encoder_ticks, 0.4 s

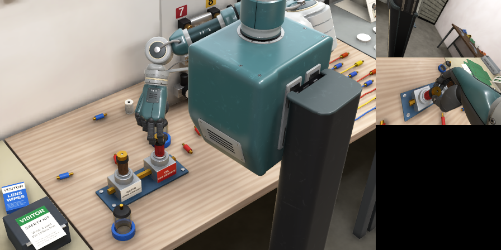R joints 66 44 -96 95 -70 62 94, 408 -76 139, -1 0 -100, -57 82 0, 17, tips 15 31 123, 24 63 125, 5 64 125, -11 43 56, -22 42 51. Torso joints 858. Base. Camera -480 708 1136, 55 -55 -63, -71 -71 1
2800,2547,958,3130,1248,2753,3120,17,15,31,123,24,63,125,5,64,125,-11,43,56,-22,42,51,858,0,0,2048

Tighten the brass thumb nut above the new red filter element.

2782,2628,949,3226,1162,2564,3390,2,20,61,110,21,48,119,5,48,117,-11,44,55,-22,42,51,858,0,0,2048
